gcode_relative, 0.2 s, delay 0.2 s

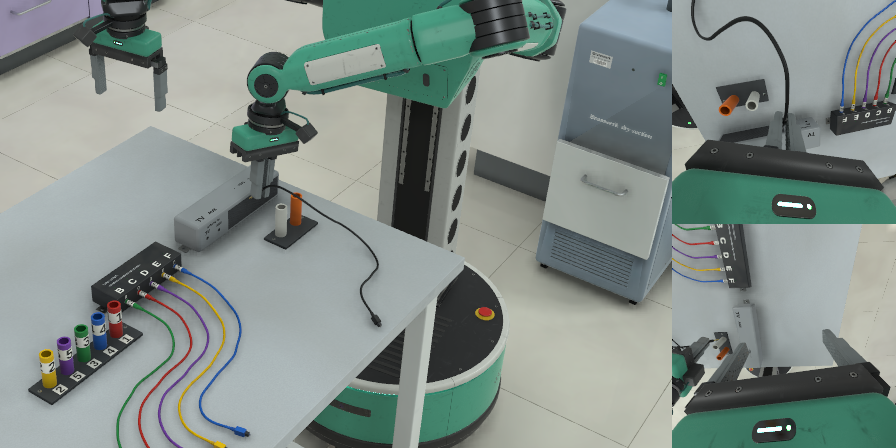R 630 -290 261, 0 0 -100, 0 -100 0, 110. L 595 -55 122, 14 -2 -99, 88 -45 13, 6. Camera 2026 715 1196, -75 -33 -57, -43 90 5

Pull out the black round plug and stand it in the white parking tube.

T1 G91 G1 X0.0 Y-0.1 Z0.0
T2 G91 G1 X-15.1 Y5.4 Z0.1 A11.1 B-5.0 C-4.3 S0.0
